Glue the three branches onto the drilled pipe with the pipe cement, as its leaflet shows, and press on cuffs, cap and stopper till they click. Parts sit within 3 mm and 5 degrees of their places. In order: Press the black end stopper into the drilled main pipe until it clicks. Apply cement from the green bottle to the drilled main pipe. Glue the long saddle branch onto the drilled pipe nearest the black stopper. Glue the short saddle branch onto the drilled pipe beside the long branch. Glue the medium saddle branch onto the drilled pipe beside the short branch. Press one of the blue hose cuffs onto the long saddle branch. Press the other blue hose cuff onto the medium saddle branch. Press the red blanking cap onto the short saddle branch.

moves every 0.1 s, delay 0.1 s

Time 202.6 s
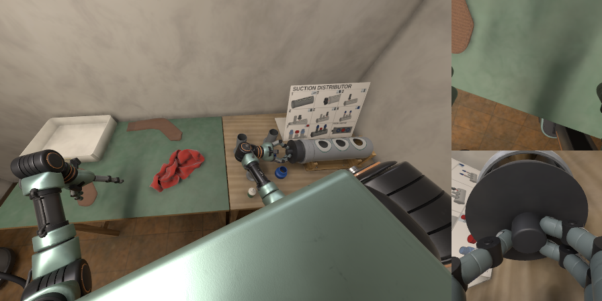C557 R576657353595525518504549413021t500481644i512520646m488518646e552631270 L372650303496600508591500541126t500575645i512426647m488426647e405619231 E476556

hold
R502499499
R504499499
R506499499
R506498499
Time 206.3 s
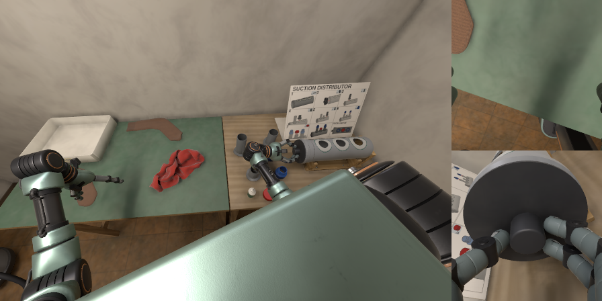C557 R585657353595526518503549413035t500474645i512526646m488525646e561630270 L372650303496600508591500541126t500575645i512426647m488426647e405619231 E476556

hold
hold
R499499500
hold
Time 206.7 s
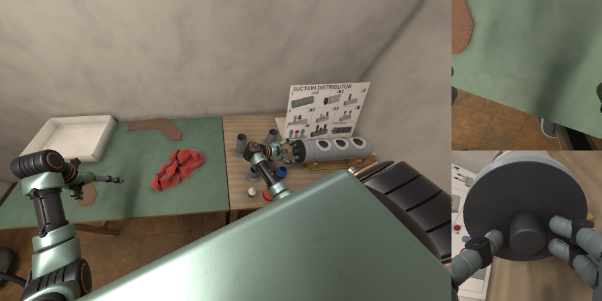C557 R585657354595526518503549413041t500470645i512528646m488528646e561630271 L372650303496600508591500541126t500575645i512426647m488426647e405619231 E476556

R499499500
hold
hold
hold
R492497497
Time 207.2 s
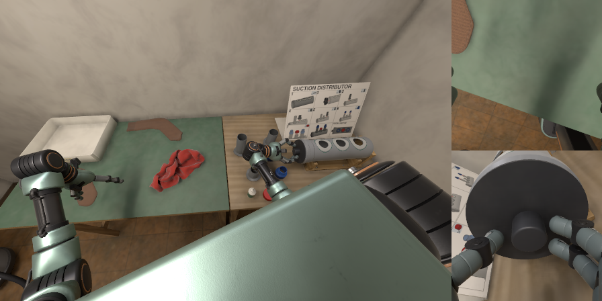C557 R584657354595526518503549413041t500470645i512529646m488528646e560630271 L372650303496600508591500541126t500575645i512426647m488426647e405619231 E476556

R481494495
R470490493501501501500
R464486491503501503500
R469479489508503510500
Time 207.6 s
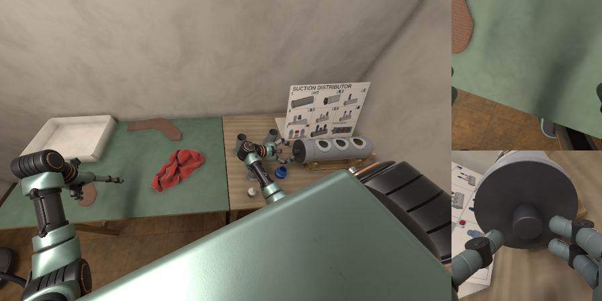C557 R574654352595527518502550413041t500470645i512529646m488528646e549631268 L372650303496600508591500541126t500575645i512426647m488426647e405619231 E476556

R479474486513505516500
R487476487513506518500
R492480489511505516500
R494486492507504512500
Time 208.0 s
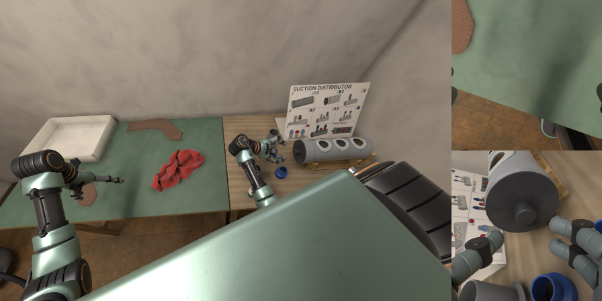C557 R565644347587546517483562424041t500470645i512529646m488528646e545631264 L372650303496600508591500541126t500575645i512426647m488426647e405619231 E476556

R496491494504504508500
R498494497502503504500
hold
hold
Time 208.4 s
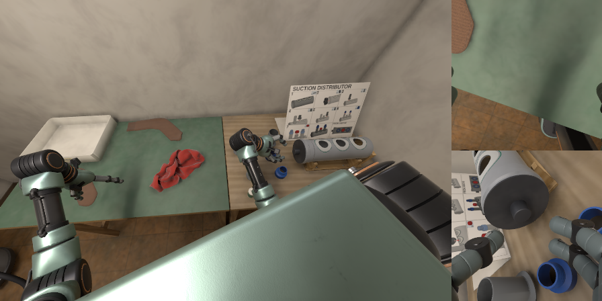C557 R563641344583554516473564428041t500470645i512529646m488528646e545631264 L372650303496600508591500541126t500575645i512426647m488426647e405619231 E476556

hold
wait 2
R502500499
hold
hold
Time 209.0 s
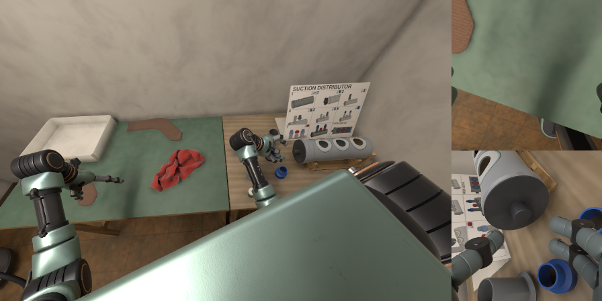C557 R563641344583553516473564428041t500470645i512529646m488528646e545631264 L372650303496600508591500541126t500575645i512426647m488426647e405619231 E476556

hold
B497499499
B487497495
B473493489
B460490483
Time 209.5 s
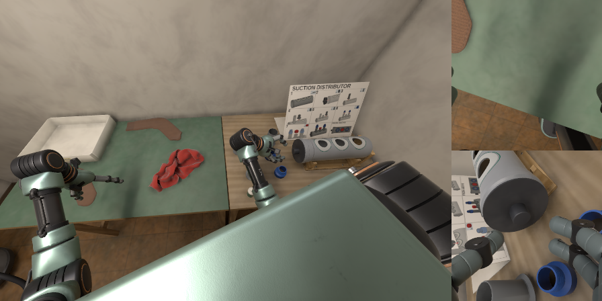C557 R564641343583553516473564428041t500470645i512529646m488528646e548631260 L373650302497600507591500541126t500575645i512426647m488426647e408619227 E476556

B451488479
B444487475
B443486475
B446487476
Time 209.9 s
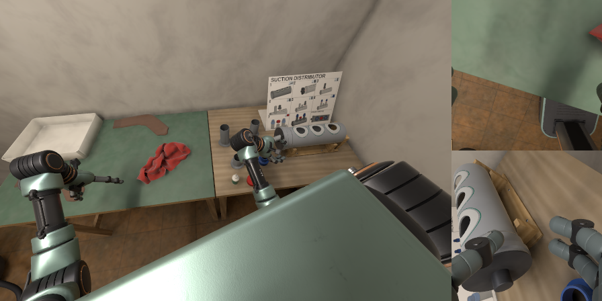C557 R563641344583553516473564428041t500470645i512529646m488528646e547631261 L372649303496600508591500541126t500575645i512426647m488426647e406619229 E476556

B451488478
B462490483
B474493488
B487497494
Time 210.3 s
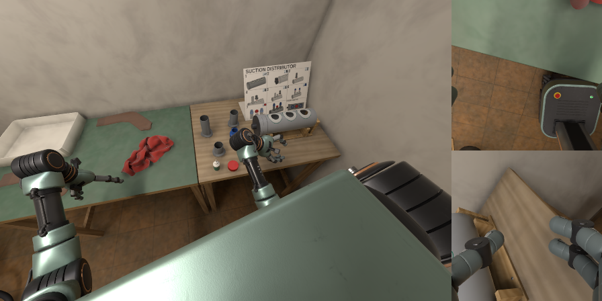C557 R563641345583553516473564428041t500470645i512529646m488528646e544631265 L372649304496600508591500541126t500575645i512426647m488426647e405619232 E476556

R497500502500500500500
hold
hold
hold
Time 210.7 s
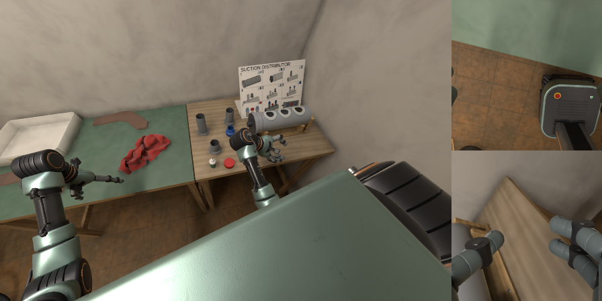C557 R563641344583553516473564428041t500470645i512529646m488528646e545631264 L372650303496600508591500541126t500575645i512426647m488426647e406619231 E476556

hold
hold
hold
R500500501
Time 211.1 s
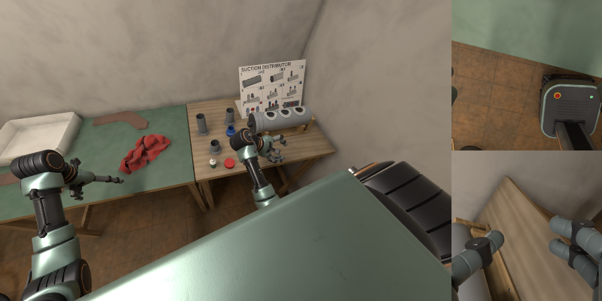C557 R563641344583554516473564428041t500470645i512529646m488528646e544631264 L372649303496600508591500541126t500575645i512426647m488426647e405619231 E476556

hold
Rt500498500i500502500m500503500
R497502499501498504500t500495500i500505500m500506500
R491505500502495509500i500505500
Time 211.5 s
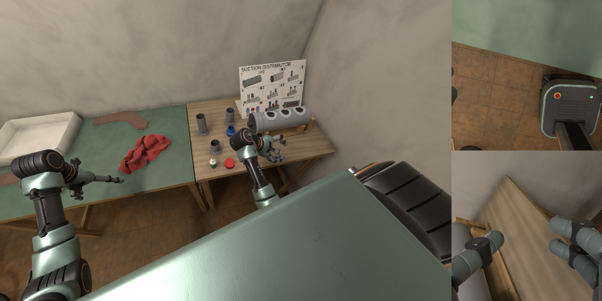C557 R563641344582554517473564428043t500469645i512529646m488530646e545631263 L372650303496600508591500541126t500575645i512426647m488426647e405619230 E476556

R483510501503492516500
R475513503504490521500
R468516503504487525500
R462518502504484528500
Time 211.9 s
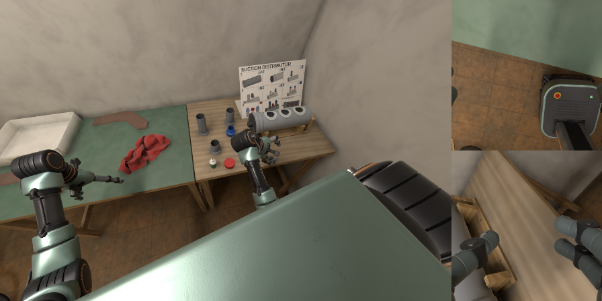C557 R553647346563572529466560427051t500466645i512533646m488534646e545631258 L372650303496600508591500541126t500575645i512426647m488426647e405619231 E476556

R457518500505482530500
R455517498505482530500
R453515495505483530500
R449514493505483532500
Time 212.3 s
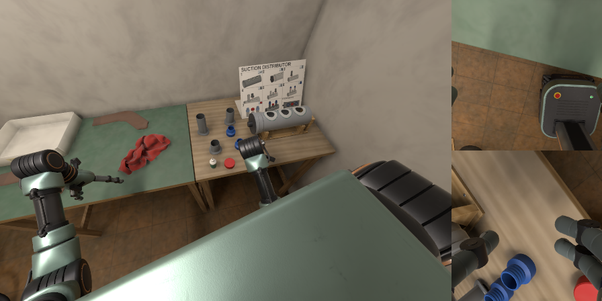C557 R533655347517587546462549421051t500465645i512534646m488534646e552630249 L372650303496600508591500541126t500575645i512426647m488426647e405619231 E476556

R450512491504485532500
R451511490503488534500
R455509489500493535500
R461506488497497534500
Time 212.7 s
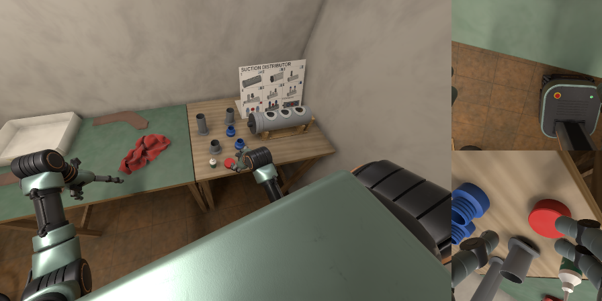C557 R509660343466580549457533416051t500465645i512534646m488534646e563629243 L372650304496600508591500541126t500575645i512426647m488426647e405619231 E476556

R469504489496500530500
R477503491495502525500
R485502493495503518500
R491501495496503512500
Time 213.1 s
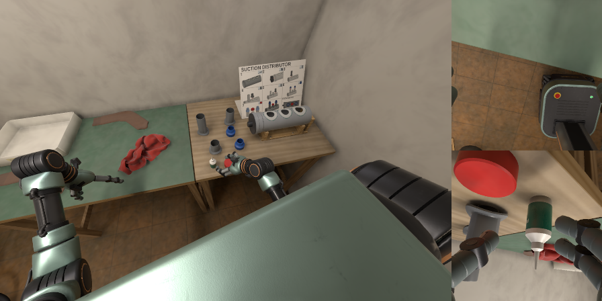C557 R496662339437563545447508415051t500465645i512534646m488534646e567627241 L372650304496600508591500541126t500575645i512426647m488426647e405619231 E476556

R495500497497501507500
hold
R501500500500500501500
hold
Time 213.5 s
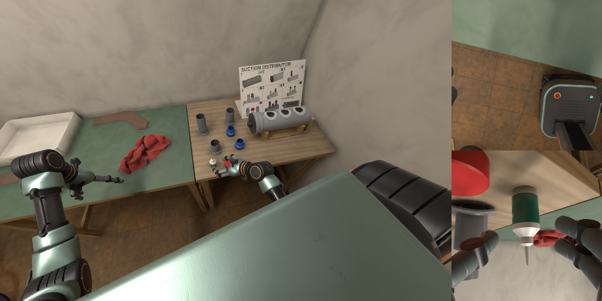C557 R493662338432559544445500416051t500465645i512534646m488534646e568627241 L372650304496600508591500541126t500575645i512426647m488426647e405619231 E476556

Rt500501500i500499500m500499500
R496503502t500504500i500497500m500497500
R489510506t500500501i500499500m500500501
R485513509t500505500i500495500m500496500
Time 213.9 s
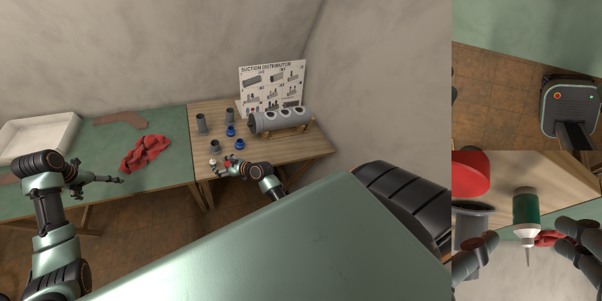C557 R492663339432559544445500416048t500467645i512532646m488532646e564628242 L372650304496600508591500541126t500575645i512426647m488426647e405619231 E476556

R485512509t500500501i500499500m500499500
R488511508
R490509507t500499500
R494505504
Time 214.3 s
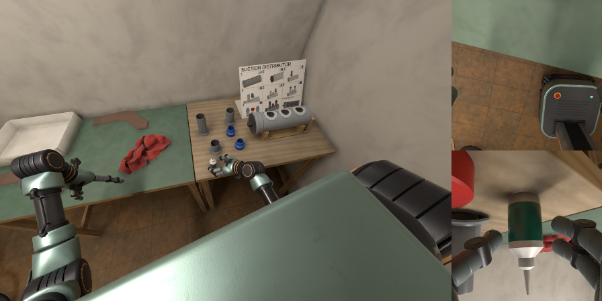C557 R486669343432559544445500416046t500468646i512531646m488531646e557630245 L372650304496600508591500541126t500575645i512426647m488426647e405619231 E476556

hold
hold
hold
hold
hold
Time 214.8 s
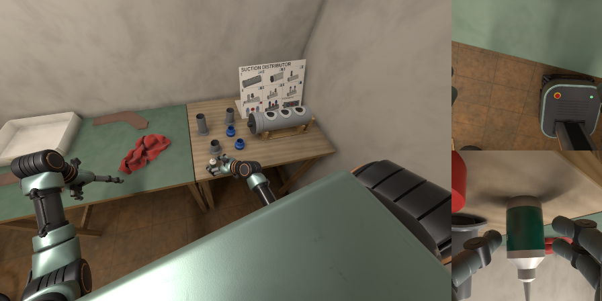C557 R485670344432559544445500416046t500468646i512531646m488531646e556630245 L372650304496600508591500541126t500575645i512426647m488426647e405619231 E476556

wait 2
Rt500506500i500494500m500494500
Rt500512500i500488500m500488500
Rt500512500i500488500m500488500
Rt500502500i500498500m500498500
Rt500511496i500492497m500494498
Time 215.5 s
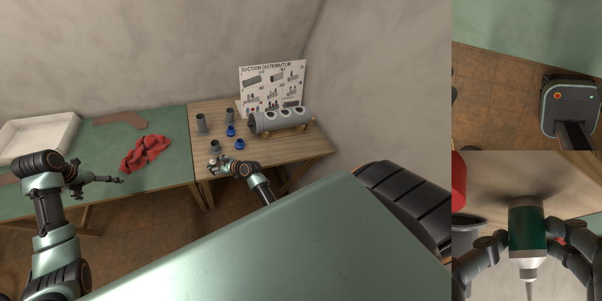C557 R485670344432559544445500416030t500476646i512523647m488522647e556630245 L372650304496600508591500541126t500575645i512426647m488426647e405619231 E476556

Rt500523489i500483493m500485494
Rt500530485i500476491m500478491
Ri500476491
Rt500529486i500474490m500477491
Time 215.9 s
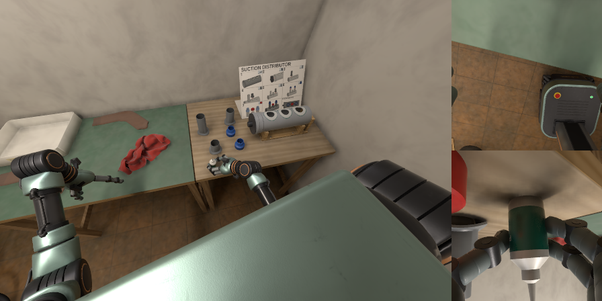C557 R485670344432559544445500416026t500479644i512523646m488522646e556630245 L372650304496600508591500541126t500575645i512426647m488426647e405619231 E476556

hold
hold
R501489500
R503478501502500500500
R511472509507501496500
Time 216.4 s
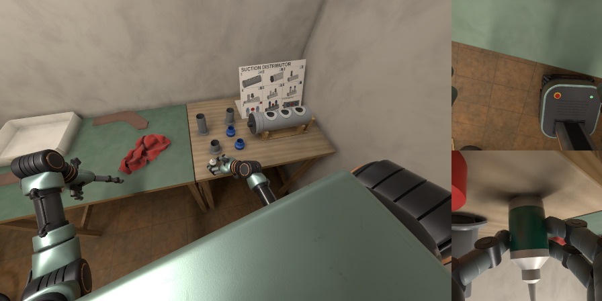C557 R485667344432559544445500416026t500479644i512523646m488522646e557630245 L372650304496600508591500541126t500575645i512426647m488426647e405619231 E476556

R521471518513503491500
R531472527520503486500
R537476533525504482500
R538478534527504479500
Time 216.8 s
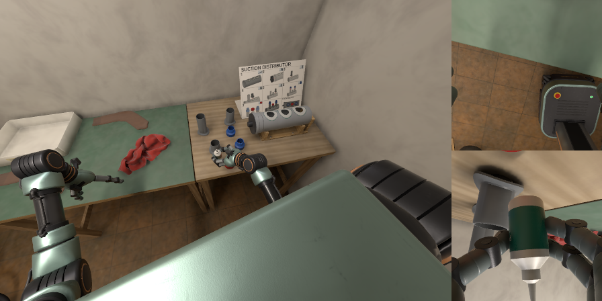C557 R495655354444557560445529422026t500479644i512523646m488522646e563630247 L372650304496600508591500541126t500575645i512426647m488426647e405619231 E476556

R538477533527503476500
R537478530525502475500
R536479529524502473500
R535480528523502472500
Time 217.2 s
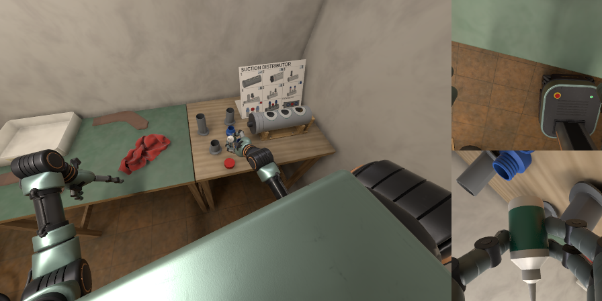C557 R512645369464545582462573443026t500479644i512523646m488522646e570629251 L372650304496600508591500541126t500575645i512426647m488426647e405619231 E476556

R533482525521502472500
R531483523519501471500
R529483523518501470500
R529484522517501469500
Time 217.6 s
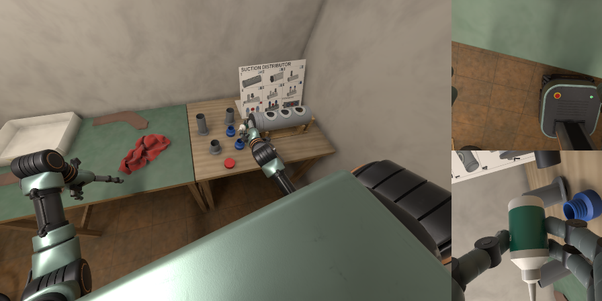C557 R526637380482529594499595470026t500479644i512523646m488522646e577628257 L372650304496600508591500541126t500575645i512426647m488426647e405619231 E476556

R528486521516501469500
R527488521515501469500
R527489521514501468500
R527491521512501468500
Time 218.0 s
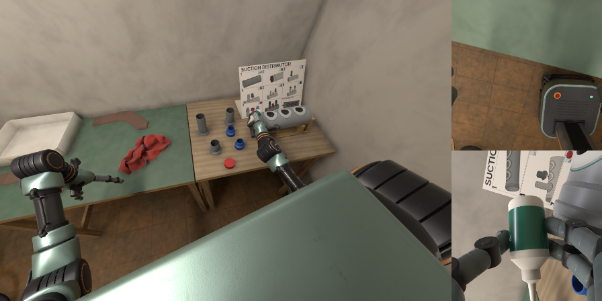C557 R539631391492512599545589493026t500479644i512523646m488522646e584625265 L372650303496600508591500541126t500575645i512426647m488426647e405619231 E476556

R527492522511501468500
R527494523511501467500
R529496524510501466500
R528498523508500468500
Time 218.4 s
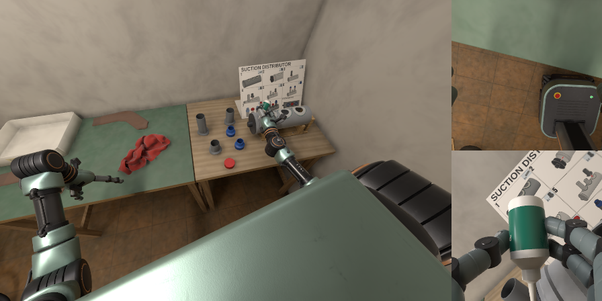C557 R551628401495497600583556505026t500479644i512523646m488522646e591621273 L372650303496600508591500541126t500575645i512426647m488426647e405619231 E476556

R527499522506500470500
R524500519504500473500t500528487
R521501516503500477500
R516501511502500483500
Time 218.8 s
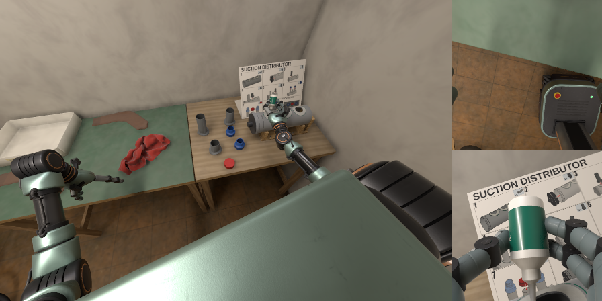C557 R562628411492492599599514509026t500479644i512523646m488522646e595617280 L372650303496600508591500541126t500575645i512426647m488426647e405619230 E476556

R511501507501500489500
R505500503500500495500
hold
R500498499500501500500
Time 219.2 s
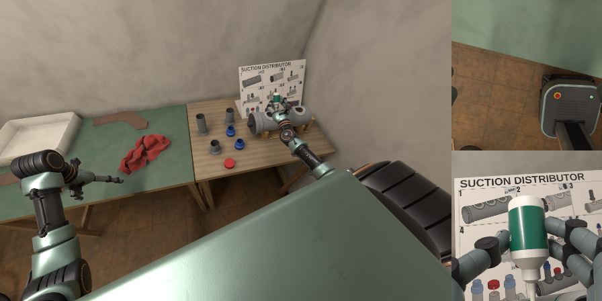C557 R566628414491492599600500509026t500479644i512523646m488522646e596615282 L372650303496600508591500541126t500575645i512426647m488426647e405619230 E476556

hold
R500499498500500500500
hold
R500499499
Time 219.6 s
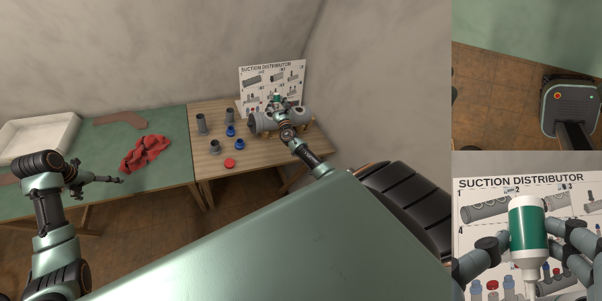C557 R566628414491492599600500509026t500479644i512523646m488522646e596615282 L372650303496600508591500541126t500575645i512426647m488426647e405619230 E476556

R500503500
R500507500
R500506499
R499504498
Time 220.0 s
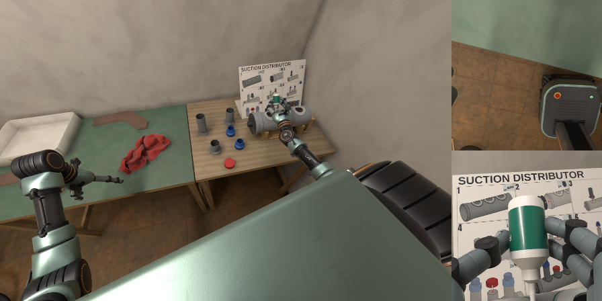C557 R566631414491492599600500509026t500479644i512523646m488522646e594616282 L372650303496600508591500541126t500575645i512426647m488426647e405619231 E476556

R500502493
R500500488
R498501486
R496502487
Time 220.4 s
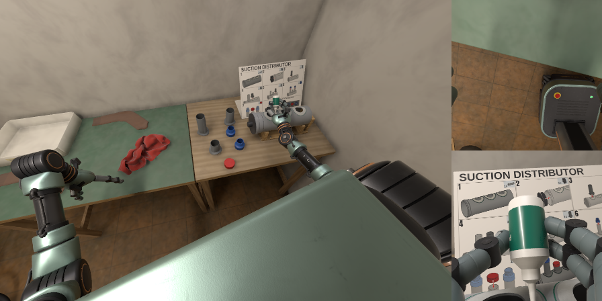C557 R566632411491492599600500509026t500479644i512523646m488521646e596617279 L372650303496600508591500541126t500575645i512426647m488426647e405619231 E476556

R494502489
R491502490
R489501492
R488501493
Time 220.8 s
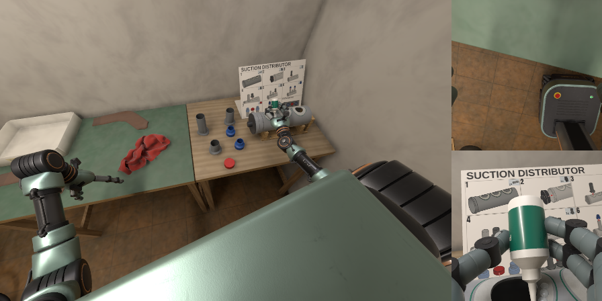C557 R563633407491492599600500509026t500479644i512523646m488521646e594618276 L372650303496600508591500541126t500575645i512426647m488426647e405619231 E476556

R487498497
R487496500
R487496503
R488496505
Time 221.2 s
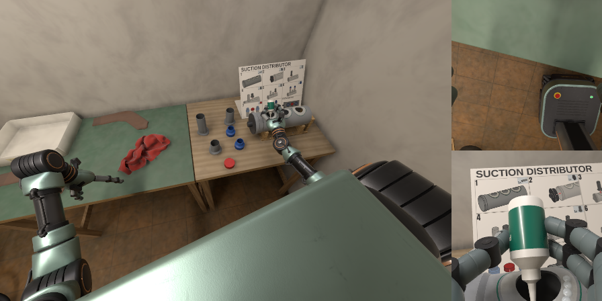C557 R557633407491492599600500509026t500479644i512523646m488521646e590621276 L372650303496600508591500541126t500575645i512426647m488426647e405619231 E476556

R491496507
R493496509t500527488i500473489m500477491
R495497510
R497499511
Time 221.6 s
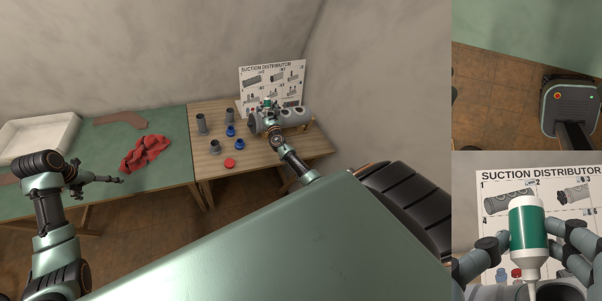C557 R553632410491492599600500509026t500479644i512523646m488521646e586622280 L372650303496600508591500541126t500575645i512426647m488426647e405619231 E476556

R500500512
R502501512
R505502510
R508502509
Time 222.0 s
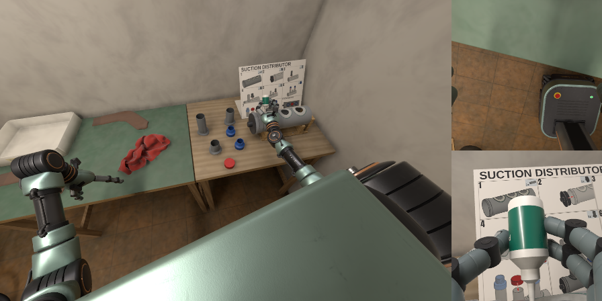C557 R553632416491492599600500509026t500479645i512522646m488521646e583622284 L372650303496600508591500541126t500575645i512426647m488426647e405619230 E476556

R510502507
R511501506
R512500503
R513498501
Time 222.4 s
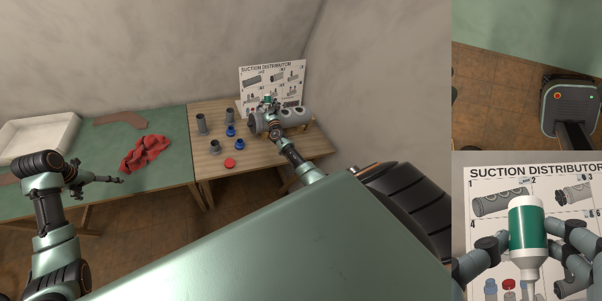C557 R557633420491492599600500509026t500479645i512522646m488521646e584620286 L372650303496600508591500541126t500575645i512426647m488426647e405619230 E476556

R513497498
R512496495
R511495493
R511496491
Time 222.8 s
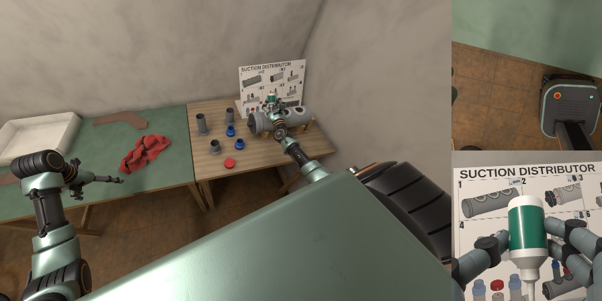C557 R563633419491492599600500509026t500479645i512522646m488521646e589618285 L372650303496600508591500541126t500575645i512426647m488426647e405619230 E476556

R508496488
R506497487
R503498487
R501499487
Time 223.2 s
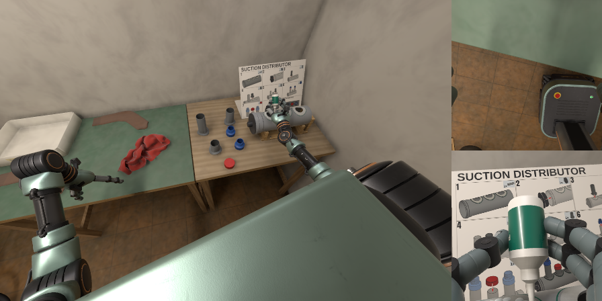C557 R566632414491492599600500509026t500479645i512522646m488521646e594617282 L372650303496600508591500541126t500575645i512426647m488426647e405619231 E476556

R502496492
R504492499
R511494506
R516497510
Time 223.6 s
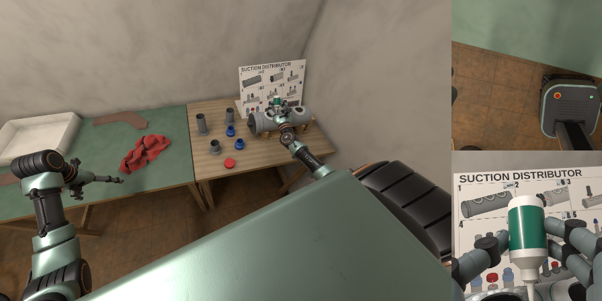C557 R568630413491492599600500509026t500479645i512522646m488521646e597615282 L372650303496600508591500541126t500575645i512426647m488426647e405619231 E476556

R515498508
R511498505
R505498502
hold
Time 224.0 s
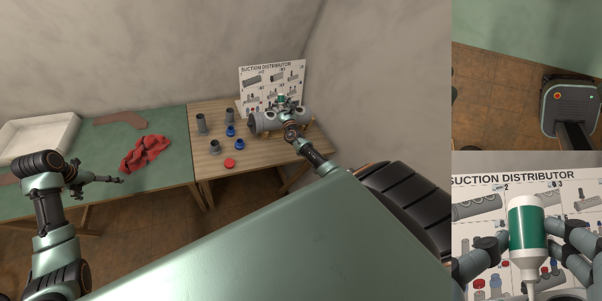C557 R573630416491492599600500509026t500479645i512522646m488521646e598613284 L372650303496600508591500541126t500575645i512426647m488426647e405619230 E476556

hold
hold
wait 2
R499498498
hold
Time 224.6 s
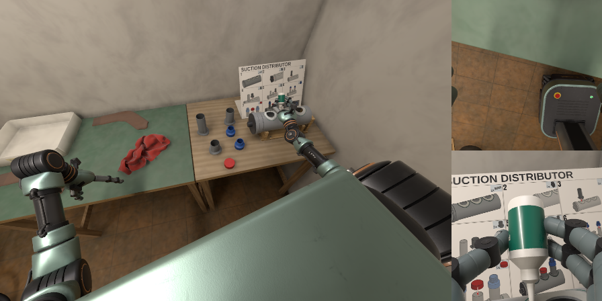C557 R573630416491492599600500509026t500479645i512522646m488521646e598613284 L372650303496600508591500541126t500575645i512426647m488426647e405619230 E476556

hold
hold
R500502499
R501506500
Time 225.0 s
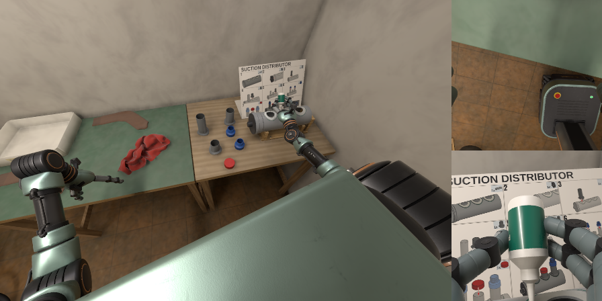C557 R573630416491492599600500509026t500479645i512522646m488521646e598613284 L372650303496600508591500541126t500575645i512426647m488426647e405619231 E476556

R501504505
R500501510
R502501512
R505502511
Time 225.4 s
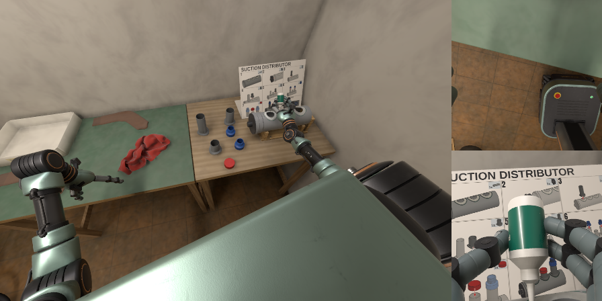C557 R574632420491492599600500509026t500479645i512522646m488521646e595615287 L372650303496600508591500541126t500575645i512426647m488426647e405619231 E476556

R507502509
R509502507
R511501505
R512499503
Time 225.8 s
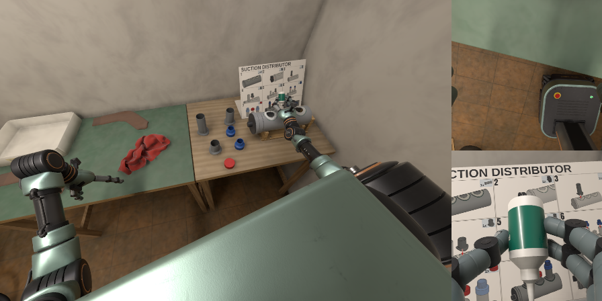C557 R577633424491492599600500509026t500479645i512522646m488521646e593614291 L372650303496600508591500541126t500575645i512426647m488426647e405619230 E476556

R513498500
R513496498
R513496495
R511495493
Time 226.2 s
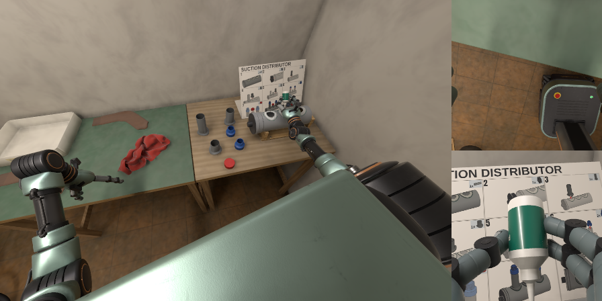C557 R583633424491492599600500509026t500478645i512522646m488521646e596612290 L372650303496600508591500541126t500575645i512426647m488426647e405619230 E476556

R509495490
R508496488
R506497487
R503498487
